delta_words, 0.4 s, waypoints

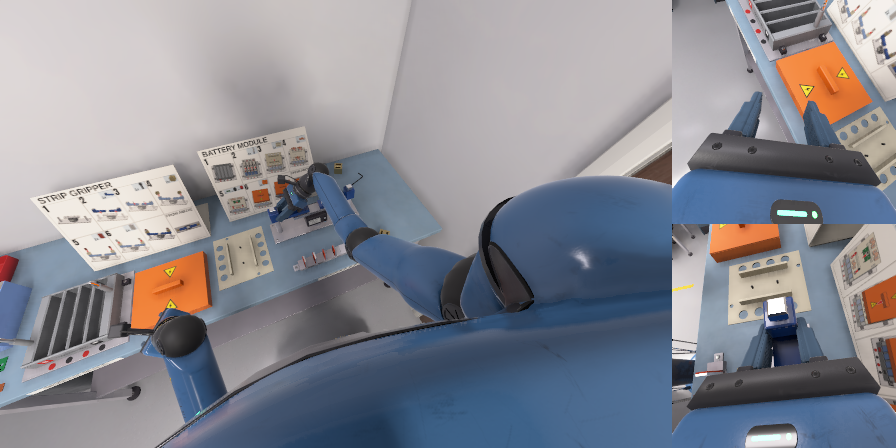R -217 688 503, -70 64 -30, -39 0 92, 36. L -457 629 92, -73 67 14, 19 0 98, 59. Base. Camera 809, 0 83 55, 100 0 0

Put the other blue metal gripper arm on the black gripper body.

R down 5 away 1 tipaway 0 close 36 L right 0
